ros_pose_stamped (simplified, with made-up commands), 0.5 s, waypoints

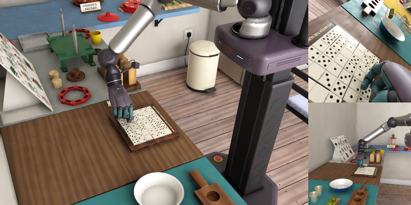R 512 -90 29, 0 0 -100, -2 100 0, 18, tips 17 24 107, 17 70 108, 7 45 63, -10 43 56, -22 42 51. Base. Camera 910 896 869, -38 -72 -58, -89 45 3
pose: {position: {x: 0.5122, y: -0.0899, z: 0.0286}, orientation: {x: -0.011, y: 1.000, z: -0.001, w: 0.000}}
gripper: {position: 0.0183}
thumb: {thumb_x: 0.0173, thumb_y: 0.0242, thumb_z: 0.1069}
index: {index_x: 0.0168, index_y: 0.0700, index_z: 0.1085}
middle: {middle_x: 0.0066, middle_y: 0.0450, middle_z: 0.0631}
ring: {ring_x: -0.0100, ring_y: 0.0434, ring_z: 0.0556}
little: {little_x: -0.0219, little_y: 0.0416, little_z: 0.0506}
base: {forward: 0.0000, left: 0.0000, turn_left: 0.000}

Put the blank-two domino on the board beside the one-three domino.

pose: {position: {x: 0.5072, y: -0.2119, z: 0.0332}, orientation: {x: 0.034, y: 0.999, z: 0.000, w: -0.001}}
gripper: {position: 0.0166}
thumb: {thumb_x: 0.0173, thumb_y: 0.0249, thumb_z: 0.1069}
index: {index_x: 0.0168, index_y: 0.0693, index_z: 0.1074}
middle: {middle_x: 0.0066, middle_y: 0.0433, middle_z: 0.0730}
ring: {ring_x: -0.0099, ring_y: 0.0402, ring_z: 0.0648}
little: {little_x: -0.0211, little_y: 0.0395, little_z: 0.0582}
base: {forward: -0.0001, left: 0.0001, turn_left: 0.000}
